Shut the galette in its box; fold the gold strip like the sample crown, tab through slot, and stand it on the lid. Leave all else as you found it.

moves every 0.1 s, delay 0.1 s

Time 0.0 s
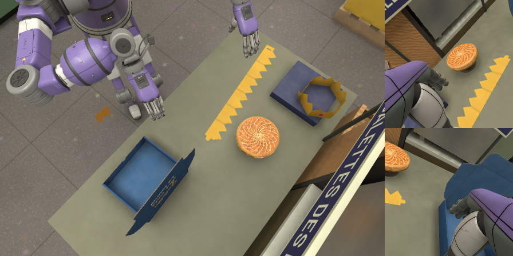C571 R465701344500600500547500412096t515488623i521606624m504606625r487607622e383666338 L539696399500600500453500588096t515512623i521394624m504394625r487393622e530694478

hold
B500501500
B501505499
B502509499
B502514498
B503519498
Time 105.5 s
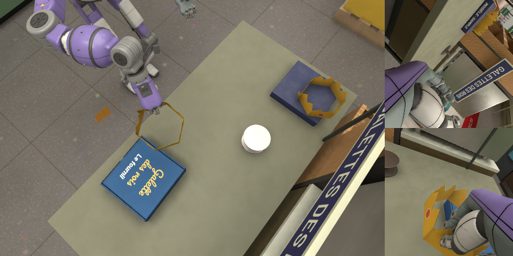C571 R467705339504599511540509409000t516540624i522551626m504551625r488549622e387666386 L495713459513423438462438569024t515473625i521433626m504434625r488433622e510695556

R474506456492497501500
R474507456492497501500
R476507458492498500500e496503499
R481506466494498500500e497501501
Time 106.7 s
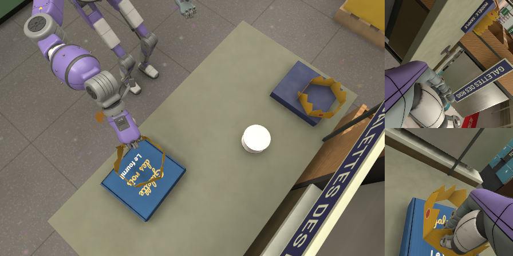C571 R452709312502600495546495411000t516540624i522551626m504551625r488549622e384669385 L495712458513422438462439569024t515473625i521433626m504434625r488433622e510695555

B514484500
B513484500
B507491500
hold
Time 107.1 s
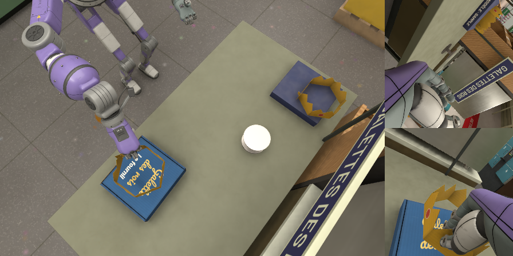C571 R452710303502600495546495411000t516540624i522551626m504551625r488549622e383669378 L495713450513423438462438569024t515473625i521433626m504434625r488433622e510695548

hold
hold
hold
hold
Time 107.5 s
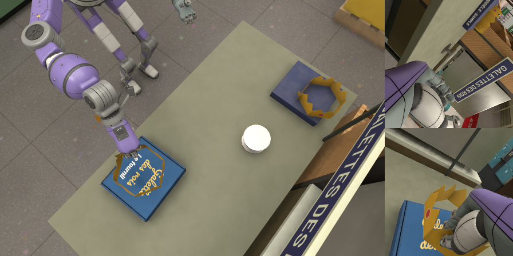C571 R452709304502600495546495411000t516540624i522551626m504551625r488549622e383669378 L495713451513422438462439569024t515473625i521433626m504434625r488433622e510695548

Ri498488495r500497498
hold
hold
hold
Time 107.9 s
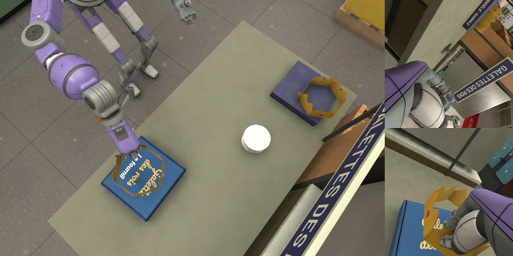C571 R452709304502600495546495411000t516540624i522551626m504551625r487549621e383669378 L495713451513422438462439569024t515473625i521433626m504434625r488433622e510695548

R499508500
R498516500499500499500
R497527500499500498500
R498533500499500498500
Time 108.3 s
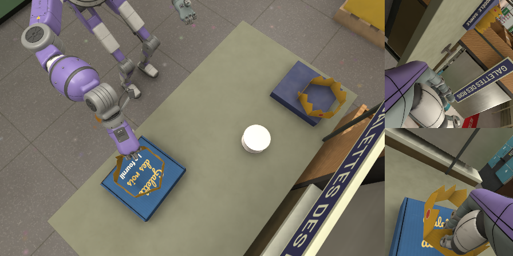C571 R451713304503600494546494411000t516540624i522551626m504551625r487549621e382671378 L495713451513422438462438569024t515473625i521433626m504434625r488433622e510695548

R498533500
R499525500500500499500
R500517500
R500512500
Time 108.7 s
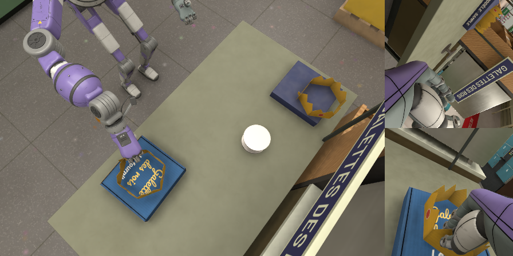C571 R451725304505600494546492411000t516540624i522551626m504551625r487549621e380676377 L495713451513422438462438569024t515473625i521433626m504434625r488433622e510695548

R500507500
R500505500
hold
hold
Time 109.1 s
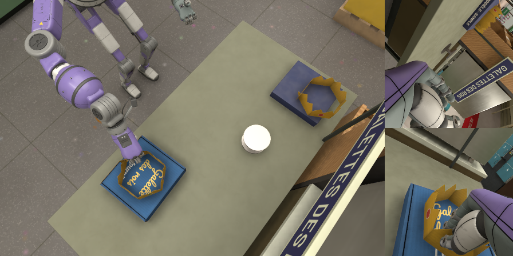C571 R451728304505600494546492411000t516540624i522551626m504551625r487549621e380678378 L495713451513422438462439569024t515473625i521433626m504434625r488433622e510695548

hold
Rt500508498i499494498m500499500r500499500
Rt500499500i500499500m500499500r500499500
Ri500501500m500501500r500501500
Rt500499500i500502500m500502500r500502500
Rt500499500i500503500m500503500r500503500
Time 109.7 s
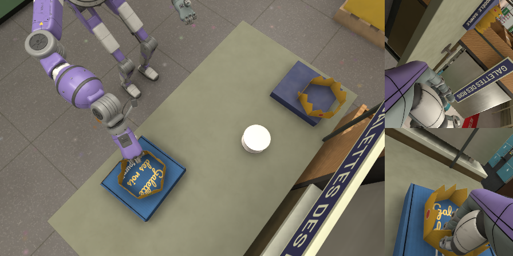C571 R451728304505600494546492411000t516537625i522551626m504551625r487550622e380678378 L495713451513422438462439569024t515473625i521433626m504434625r488433622e510695548

Rt500499499i501508501m500504500r500503500
Rt500492499i501515500m500510500r500511500
Rt500488499i500519500m500512500
Rt500492500i499511498r501509500
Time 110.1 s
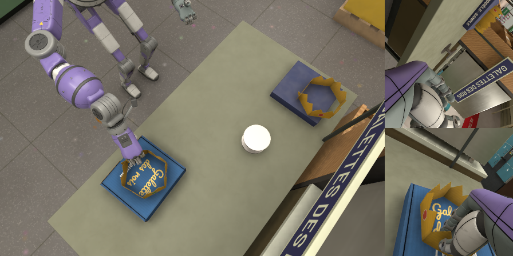C571 R451728304505600494546492411012t516532624i522559627m504559625r487558622e380678378 L495713451513422438462439569024t515473625i521433626m504434625r488433622e510695548

Rt500498500i499504499r500507500
hold
hold
Rr500501500
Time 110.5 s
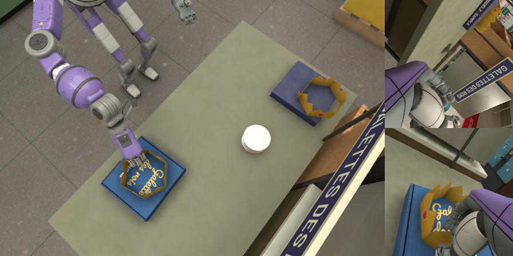C571 R451728304505600494546492411024t516527624i521567625m504566625r487567622e380678378 L495713451513422438462439569024t515473625i521433626m504434625r488433622e510695548

hold
R500498500
R500495500
R500489500
R500481500
R498475504
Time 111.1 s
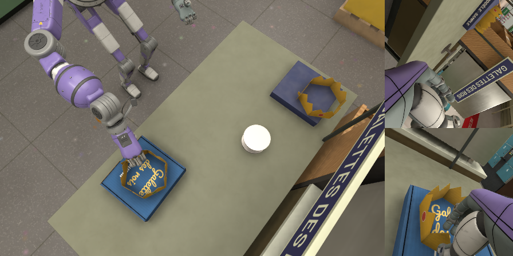C571 R451726304505600494546492411024t516527624i521567625m504566625r487567622e380677378 L495713451513422438462439569024t515473625i521433626m504434625r488433622e510695548

R495472510e487486498
R491472518e476486500
R486471526e467488502
R485475527e468491503
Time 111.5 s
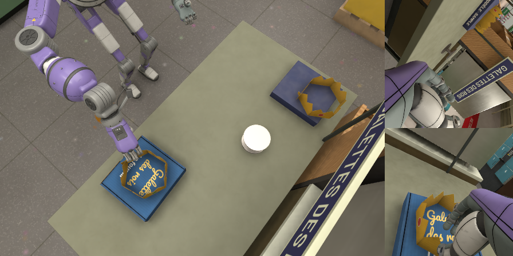C571 R449715308505600494546492411024t516527624i521567625m504566625r487567622e374672377 L495713451513422438462439569024t515473625i521433626m504434625r488433622e510695548

R488481522
R493490514
hold
hold
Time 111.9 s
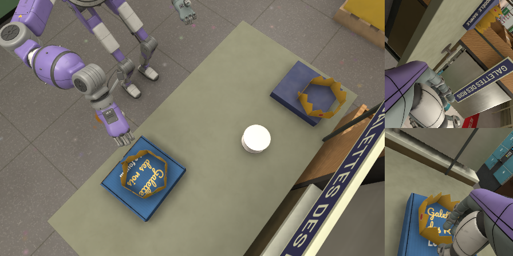C571 R444707317505600493546492411024t516527624i521567625m504566625r487567622e364670378 L495713451513422438462439569024t515473625i521433626m504434625r488433622e510695548

hold
hold
hold
hold
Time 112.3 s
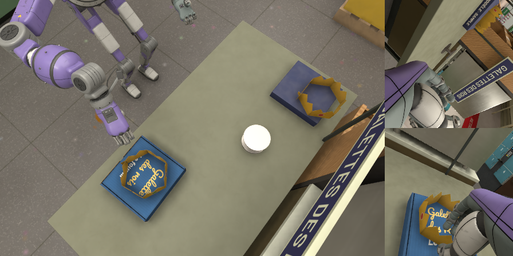C571 R444707317505600494546492411024t516527624i521567625m504566625r487567622e364670378 L495713451513422438462439569024t515473625i521433626m504434625r488433622e510695548

hold
hold
hold
hold
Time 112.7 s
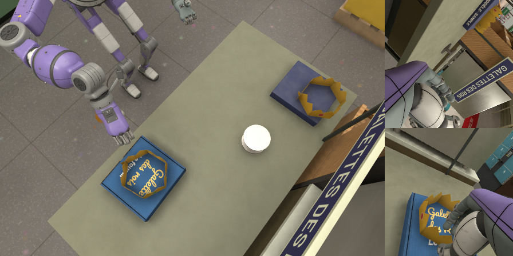C571 R444707317505600494546492411024t516527624i521567625m504566625r487567622e364670378 L495713451513422438462439569024t515473625i521433626m504434625r488433622e510695548

hold
hold
hold
hold
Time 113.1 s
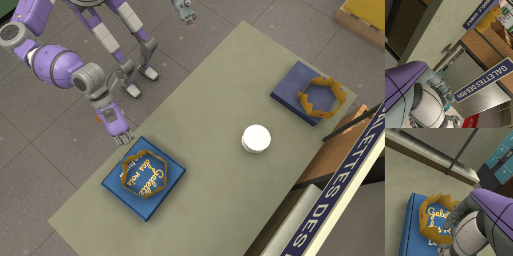C571 R444707317505600494546492411024t516527624i521567625m504566625r487567622e364670378 L495713451513422438462439569024t515473625i521433626m504434625r488433622e510695548

done
